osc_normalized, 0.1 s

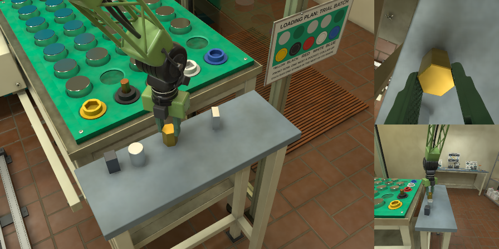R 778 -49 42, 0 0 -100, 22 -98 0, 36. Base. Camera 265 -464 755, 57 39 -72, 54 -84 -4

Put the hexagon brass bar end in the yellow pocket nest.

[-0.002, 0.003, 0.022, 0.000, 0.000, 0.000, 0.50, 0.000, 0.000, 0.000]
